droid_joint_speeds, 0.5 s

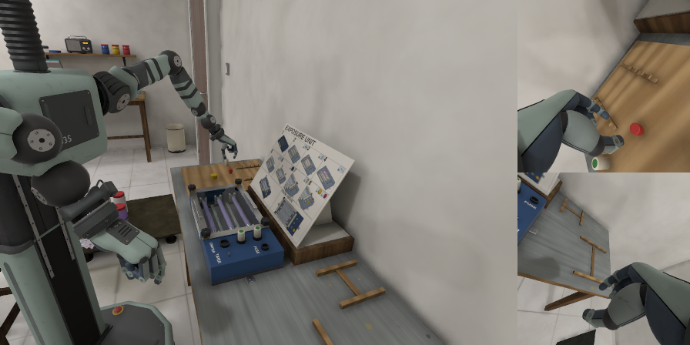R joints 134 55 38 134 50 27 -22, 439 -245 1013, 0 0 -100, 100 0 0, 23, tips 13 15 105, 13 64 106, 6 37 63, -8 34 55. L joints 150 65 -46 90 -15 4 -44, 341 635 895, 0 -1 -100, -88 -48 0, 20, tips 13 -17 105, 13 -61 106, 6 -36 62, -8 -34 55. Torso joints 808. Base. Camera 684 -552 1376, -15 90 -42, 98 18 4

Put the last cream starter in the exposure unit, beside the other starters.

[0.00, 0.00, 0.00, 0.00, 0.00, 0.00, -0.01, 0.71, 0.000, 0.000, 0.000, 0.000, 0.000, 0.000, 0.000, 0.000, 0.000, 0.000, 0.000, 0.000, -0.17, 0.48, 0.10, -0.86, -0.09, -0.50, -0.08, 0.75, 0.000, 0.000, 0.000, 0.000, 0.000, 0.000, 0.000, 0.000, 0.000, 0.000, 0.000, 0.000, 0.000, 0.000, 0.000, 0.000]
